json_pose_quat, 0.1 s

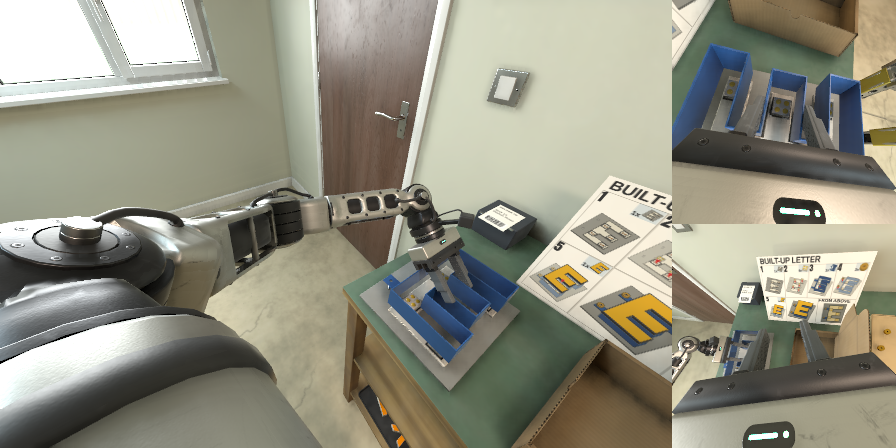R 454 -151 438, 76 6 -64, 8 -100 0, 44. L 506 94 85, -14 -74 -66, -98 18 0, 52. Base. Head 44 40. Camera 102 59 526, 56 53 -64, 69 -72 0
{"right": {"position": [0.454, -0.151, 0.438], "rotation": [0.018, -0.906, -0.037, -0.422], "gripper": 0.044}, "left": {"position": [0.506, 0.094, 0.085], "rotation": [0.316, 0.585, -0.700, 0.262], "gripper": 0.052}, "base": [0.000, 0.000, 0.000], "head": [0.764, 0.692]}

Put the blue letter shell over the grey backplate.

{"left": {"position": [0.506, 0.095, 0.085], "rotation": [0.316, 0.585, -0.699, 0.262], "gripper": 0.042}}
